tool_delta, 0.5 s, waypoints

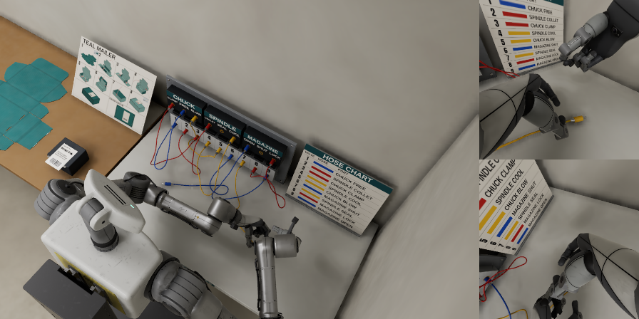R 281 1565 691, -36 62 69, 76 63 -17, 11, tips 16 31 122, 18 71 124, 6 47 80, -11 44 72. L 209 1648 672, 31 77 -56, -86 -2 -51, 12, tips 16 -31 122, 18 -71 123, 7 -47 80, -11 -44 71. Base. Camera 1715, 7 84 54, 100 -8 0

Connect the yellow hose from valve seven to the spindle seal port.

R482528477498500490501t500500500i500500500m500500500r500500500 L504495532499501505501t500500499i499500500m500500500r500500500 B500499500
